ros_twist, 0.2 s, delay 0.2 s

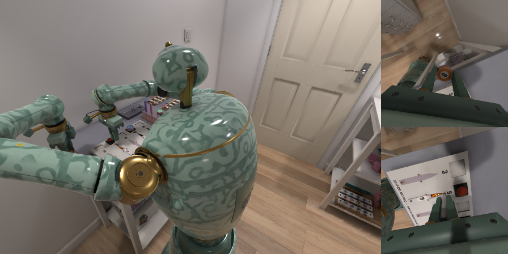R 478 57 70, 0 0 -100, 100 -1 0, 11. L 527 235 81, 0 0 -100, 76 -65 0, 36. Base. Camera -169 420 625, 44 -68 -59, -82 -57 3

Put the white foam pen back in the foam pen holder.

right_twist: {linear: {x: 0.000, y: -0.028, z: 0.096}, angular: {x: 0.00, y: 0.00, z: 0.00}}
right_gripper: {position: 0.000}
left_twist: {linear: {x: 0.000, y: -0.050, z: -0.004}, angular: {x: 0.00, y: 0.00, z: 0.00}}
left_gripper: {position: 0.022}
cmd_vel: {linear: {x: 0.000, y: 0.000}, angular: {z: 0.00}}
